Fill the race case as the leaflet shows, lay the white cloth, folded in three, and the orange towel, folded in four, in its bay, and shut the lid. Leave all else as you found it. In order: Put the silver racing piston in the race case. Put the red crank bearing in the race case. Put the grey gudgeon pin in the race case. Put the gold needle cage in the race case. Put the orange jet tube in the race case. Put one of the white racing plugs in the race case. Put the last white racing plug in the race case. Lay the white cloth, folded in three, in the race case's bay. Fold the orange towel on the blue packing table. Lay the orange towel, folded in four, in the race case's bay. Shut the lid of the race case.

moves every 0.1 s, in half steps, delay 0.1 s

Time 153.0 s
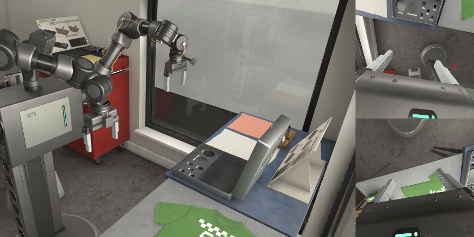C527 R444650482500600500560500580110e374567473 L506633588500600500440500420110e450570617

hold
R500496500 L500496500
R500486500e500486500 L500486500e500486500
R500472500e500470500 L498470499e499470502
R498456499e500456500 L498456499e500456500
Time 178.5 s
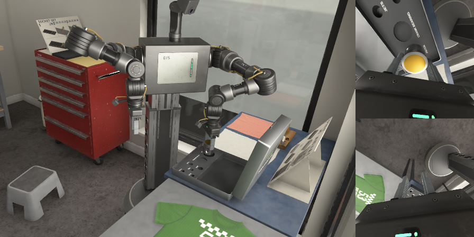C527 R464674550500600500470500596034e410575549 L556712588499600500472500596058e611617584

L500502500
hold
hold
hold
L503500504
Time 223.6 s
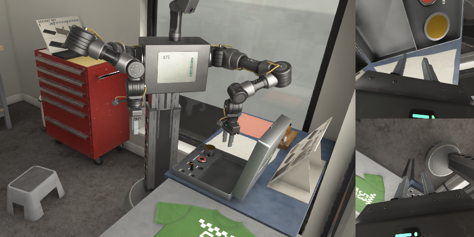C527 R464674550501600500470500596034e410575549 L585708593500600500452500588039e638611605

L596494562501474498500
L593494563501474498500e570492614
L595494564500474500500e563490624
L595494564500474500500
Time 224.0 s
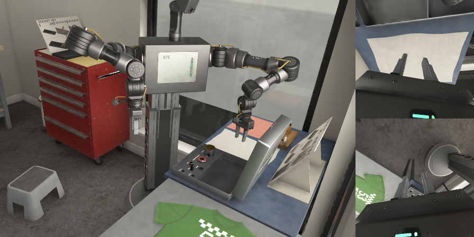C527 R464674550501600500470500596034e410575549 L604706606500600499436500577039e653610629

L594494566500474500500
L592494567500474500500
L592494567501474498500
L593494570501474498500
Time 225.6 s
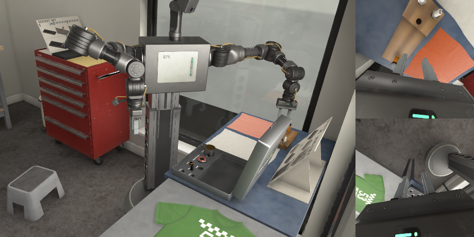C527 R464674550500600500470500596034e411575549 L678701663499600500401499513039e651610711

L576498561501476498500
L563506552501482498500e501486498
L543516535501488498500
L522524518501494498500
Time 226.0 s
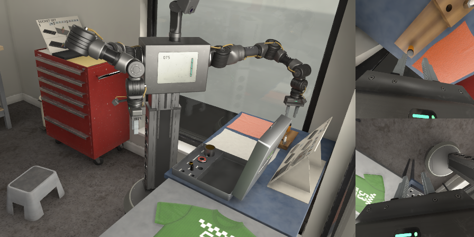C527 R464674550500600500470500596034e410575549 L691702674499600500400499499039e651608711

L507522504
L500512500
hold
hold
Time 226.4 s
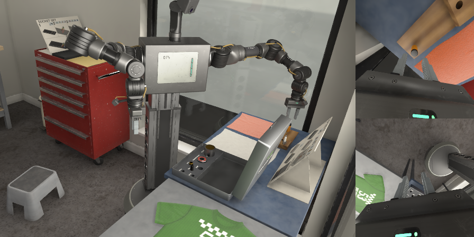C527 R464674550500600500470500596034e410575549 L692705674500600500400500499039e651608710

L500514500
L502528501
L504538502
L503540504
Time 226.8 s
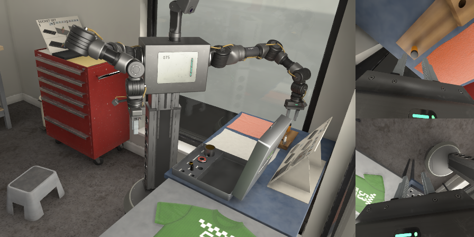C527 R464674550500600500470500596034e410575549 L693710674500600500400500499039e652609708

L502542501
L500540500
L500534500
L498526499
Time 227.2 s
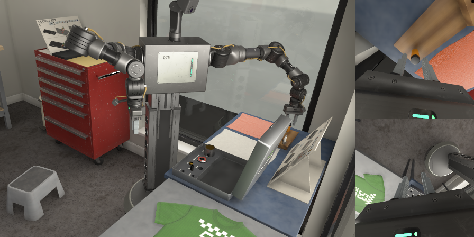C527 R464674550500600500470500596034e410575549 L693718674500600500400500499039e654611704

L498514499
L499504502
hold
L500498500500500500477
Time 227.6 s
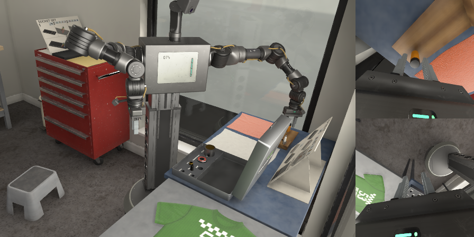C527 R464674550500600500470500596034e410575549 L693720675500600500400500499039e654612704

hold
L500500500
hold
hold
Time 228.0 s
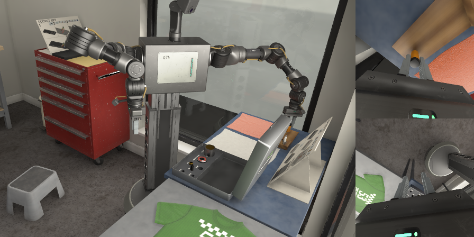C527 R464674550500600500470500596034e410575549 L693720674500600500400500499022e654612704

hold
L498484499
L494468495
L477462484500506500500
L459466470500512500500
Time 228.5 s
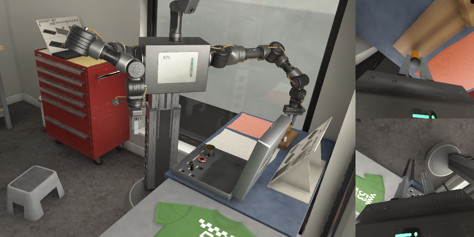C527 R464674550500600500470500596034e410575549 L691715673500600500400500500022e653610706

L438476450500520500500
L421488435499526502500
L409496427499528502500e505508491
L408498426499528502500e509514482
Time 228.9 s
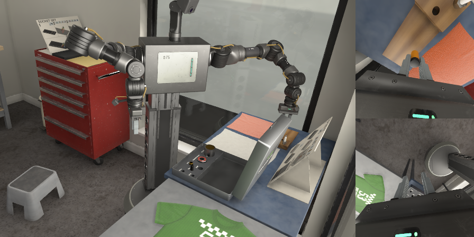C527 R464674550500600500470500596034e410575549 L676712661500600500401500516022e653610707

L408496426500530500500
L408496426500530500500
L407498428500530500500
L406496425499530502500
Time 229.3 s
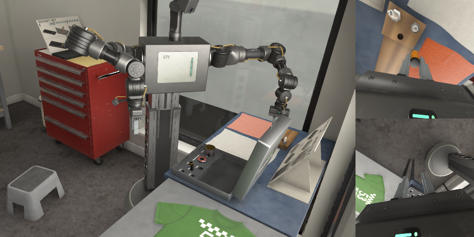C527 R464674550500600500470500596034e411574548 L657711646501600500407501537022e656612699

L408496429501528503500
L409496427501528503500
L408498426500530500500
L408498426500530500500
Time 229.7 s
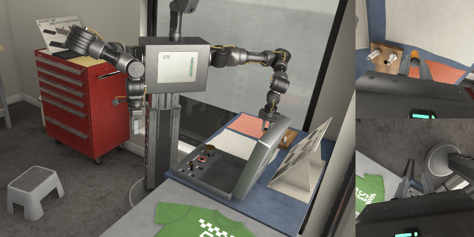C527 R464674550500600500470500596034e411574549 L638711631500600500416500555022e660618682

L406496425500530500500
L406496425500528500500e500522368
L406496425500528500500e492504357
L408496426500528500500e481484349
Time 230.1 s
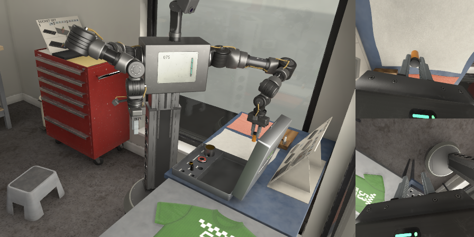C527 R464674550500600500470500596034e411575549 L619710616500600500429500571022e660622656

L407496428500530500500e465472343
L407496428500530500500e452460343
L407496428500530500500e440466353
L408494426500530500500e431476366
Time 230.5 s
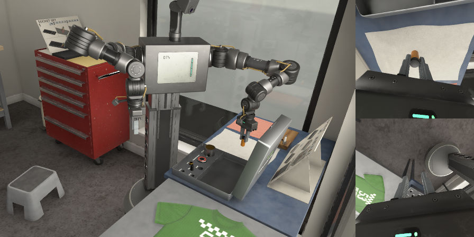C527 R464674550500600500470500596034e411574549 L600709601501600500446501584022e650616624

L408496426502528501500
L408496426499528502500
L408496429499530502500
L408496429499530502500e411486410
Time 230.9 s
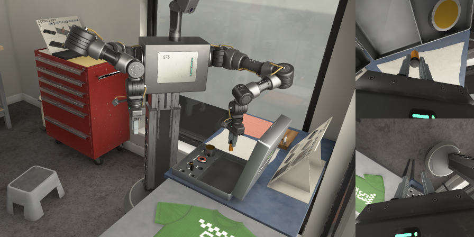C527 R464674550500600500470500596034e411574548 L582709586500600500464500593022e634615602

L407496428500528500500e400472413
L407496428500528500500e399476424
L407496428500530500500
L409496427499530502500
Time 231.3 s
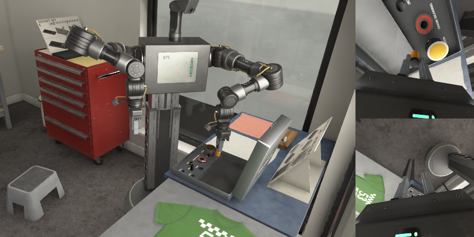C527 R464674550500600500470500596034e411575549 L562708571500600501484499599022e614611586

L415496430497528501500
L417496433497526501500
L429500446500522500500
L447508459500516500500
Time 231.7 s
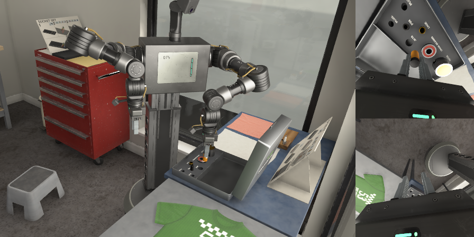C527 R464674550500600500470500596034e411575549 L546708558500600501503499600022e596612578

L473520477
L493528492
L500522500
L502512501
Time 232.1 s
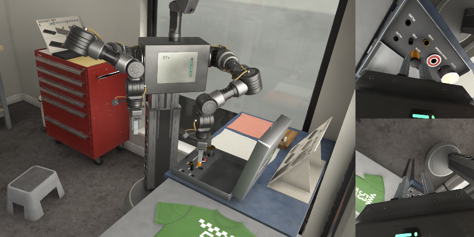C527 R464674550500600500470500596034e410575549 L542712555500600500506500600022e592615576

L500506500500502500500
L500504500e496496498
hold
hold
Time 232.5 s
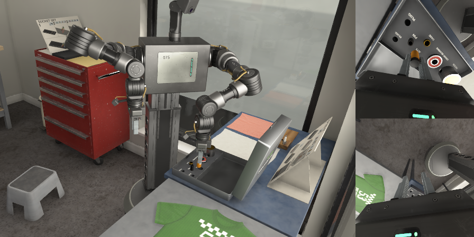C527 R464674550501600500470500596034e410574549 L542713555500600500507500600022e591615576

hold
L502500501
L506502501
L509502500
L512502499
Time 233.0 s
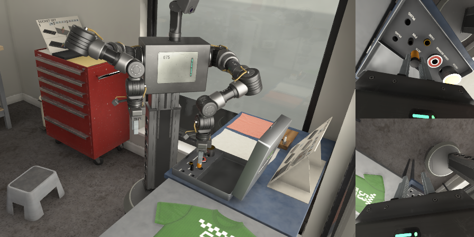C527 R464674550500600500470500596034e410575549 L543713555500600500507500600022e592615576

L510504498
L507506499
L503508499
L500510500
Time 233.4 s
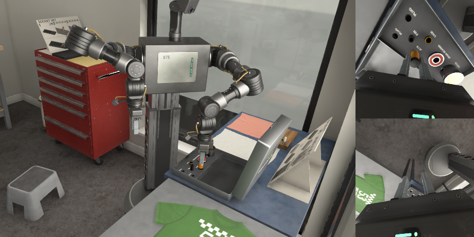C527 R464674550500600500470500596034e410575549 L545714555500600500507500600022e593616577

L500512500
L500512500
L500510500
L500510500
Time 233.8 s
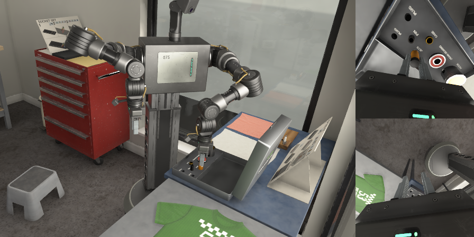C527 R464674550500600500470500596034e410575549 L545717555500600500507500600022e593618577

L500510500
L499510502
L499510502
L502512501
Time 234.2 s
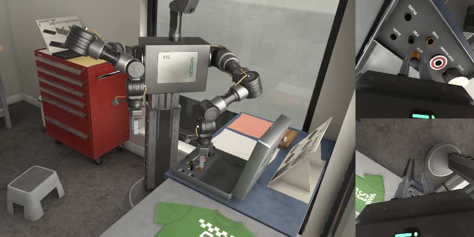C527 R464674550500600500470500596034e410575549 L544719555500600500507500600022e592619577

L502512501
L500510500
L500506500
L500500500
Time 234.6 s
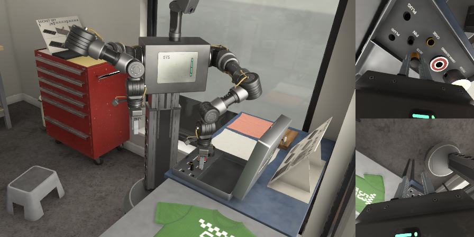C527 R464674550500600500470500596034e410574549 L545721555500600500507500600022e592620577

hold
hold
hold
hold
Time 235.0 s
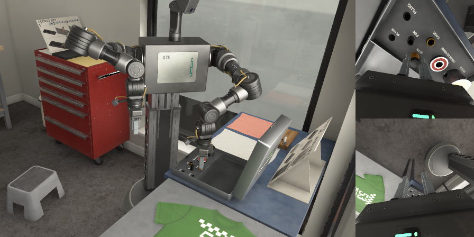C527 R464674550500600500470500596034e410575549 L545721555500600500507500600022e592620577

hold
L500500500500500500511
hold
hold
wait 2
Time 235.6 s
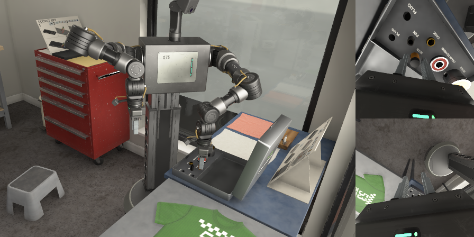C527 R464674550500600500470500596034e410575549 L545721555500600500507500600033e592620577

hold
L500492500
L500476500
L504458502500498500494
L512442506500496500500
L529442517500492500500
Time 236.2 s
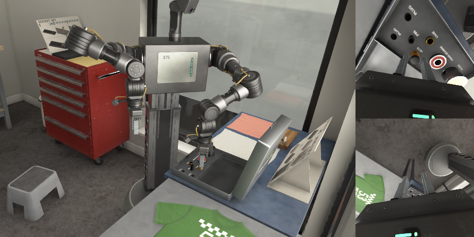C527 R464674550500600500470500596034e410575549 L545715555500600500506500600032e594615577

L554458530500486500500
L577476543500480500500
L593488552500474500500e594488544
L598492554500472500500e597488552
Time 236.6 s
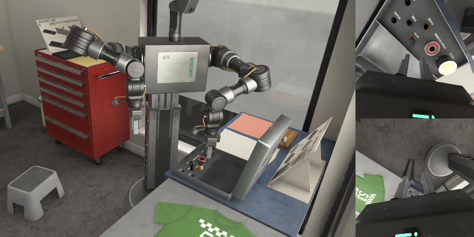C527 R464674550501600500470500596034e410575549 L557707562500600500495500600027e610611583

L601492558500472500500e595488560
L599492557500472500500e594488566
L597492556502472501500
L597492556502474501500
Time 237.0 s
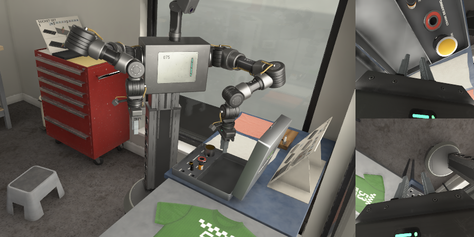C527 R464674550501600500470500596034e411574548 L577705573500600499475501597027e629608597

L599494557503474499500
L600492555501472498500
L598492554500472500500
L599492557500472500500
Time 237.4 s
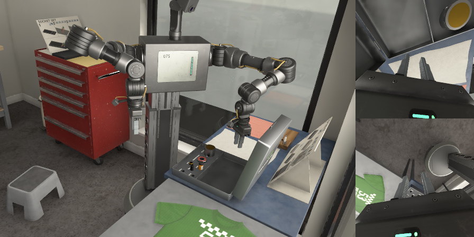C527 R464674550500600500470500596034e411574548 L597704584500600500457500590027e645608615

L599492557500472500500
L599492557501472498500e550492609
L599492557501474498500e541490609
L598490554500474500500
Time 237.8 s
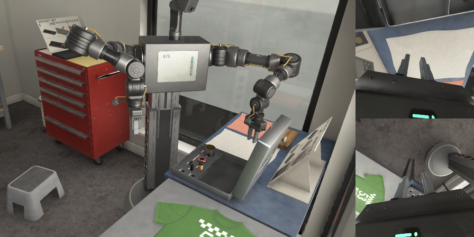C527 R464674550500600500470500596034e410575549 L617702596500600500440500580027e656607638

L598490554500472500500
L597492556500472500500
L599492557501472498500
L598492554501472498500
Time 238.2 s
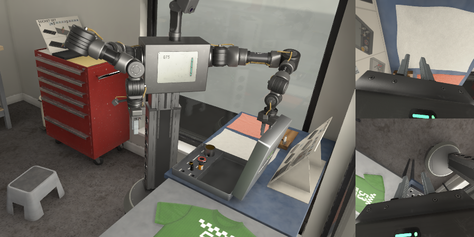C527 R464674550500600500470500596034e410574548 L637700607499600500426500567027e661609661

L598492554501474498500
L598492554500474500500
L596492553500474500500
L585496550501476498500
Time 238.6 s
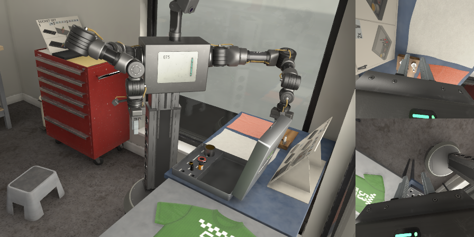C527 R464674550501600500470500596034e410574548 L658699618499600500415500552027e661611677

L568506539501480498500
L545516525501486498500
L525522513
L509520505
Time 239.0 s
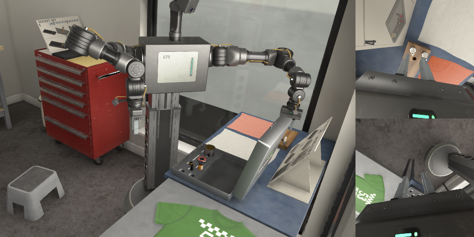C527 R464674550500600500470500596034e411574548 L670701625500600500409500541027e660613681

L502512501
hold
hold
hold
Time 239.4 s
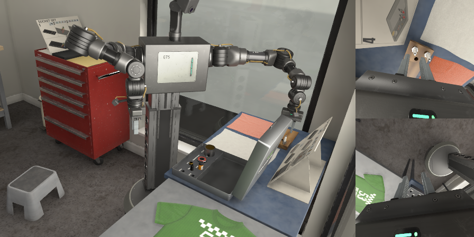C527 R464674550500600500470500596034e411574548 L671703626500600500409500541027e660613681

hold
L500512500
L500526500
L500536500
L500538500
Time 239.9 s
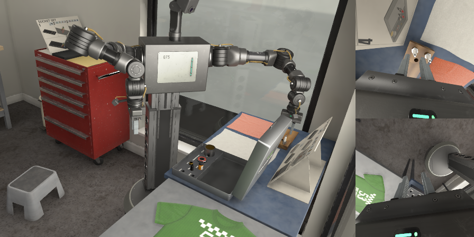C527 R464674550500600500470500596034e411574548 L671707626500600500409500541027e660614680

L500540500
L498540499
L498534499
L500526500
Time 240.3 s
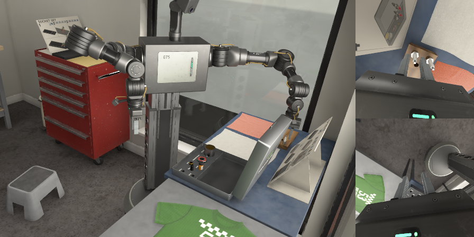C527 R464674550500600500470500596034e411574548 L670715626500600500409500541027e661615677

L500516500
hold
hold
L500498500500500500479
hold
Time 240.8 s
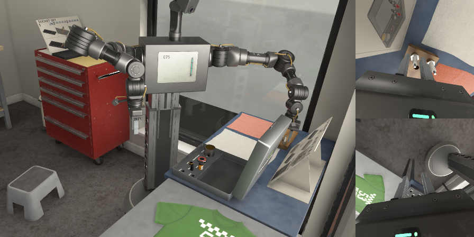C527 R464674550500600500470500596034e411574548 L670717626500600500409500541027e661616676

L500500500
hold
hold
hold
